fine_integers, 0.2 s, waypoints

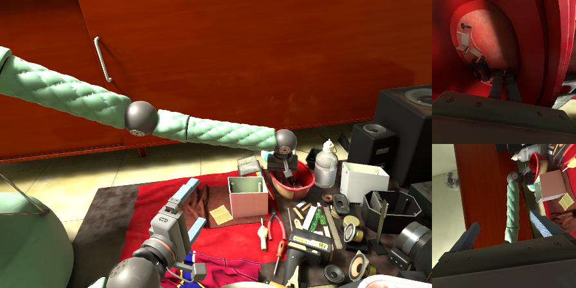R 693 -39 315, 51 86 -1, 0 -1 -100, 110. L 994 360 25, 3 22 -97, -97 25 3, 10. Camera 756 -497 749, -1 85 -52, 99 -6 -10
69312,-3883,31454,-15351,4224,-4231,11000,99389,35969,2472,-18101,23563,2371,955

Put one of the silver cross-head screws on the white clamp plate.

69311,-3881,31428,-15347,4243,-4217,11000,99423,36112,2306,-18097,23556,2374,977
